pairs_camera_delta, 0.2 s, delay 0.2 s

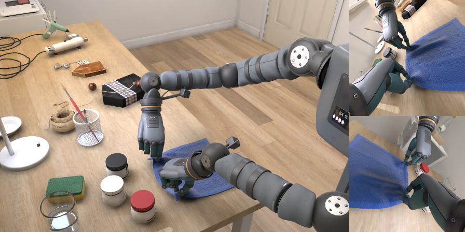R -54 122 985, -6 83 56, 11 56 -82, 0, tips 15 38 123, 17 55 124, 7 45 63, -10 41 57, -21 41 52. L 12 200 877, -6 83 56, 72 42 -55, 0, tips 15 -38 123, 16 -55 124, 7 -45 63, -10 -41 56, -22 -41 51. Camera 1457, 0 -81 -58

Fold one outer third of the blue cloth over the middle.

R: position x=-1 y=+0 z=-1 rotation rx=+0.0 ry=+0.1 rz=-0.1 thumb thumb_x=+1 thumb_y=+7 thumb_z=-2 index index_x=+1 index_y=-8 index_z=-2 middle middle_x=+0 middle_y=+0 middle_z=+0 ring ring_x=+0 ring_y=+2 ring_z=-1 little little_x=+0 little_y=+1 little_z=-1 | L: position x=-1 y=+1 z=+0 rotation rx=+0.1 ry=+0.1 rz=-0.1 thumb thumb_x=+1 thumb_y=-8 thumb_z=-2 index index_x=+1 index_y=+7 index_z=-2 middle middle_x=+0 middle_y=+0 middle_z=+0 ring ring_x=+0 ring_y=-2 ring_z=-1 little little_x=+0 little_y=+0 little_z=+0
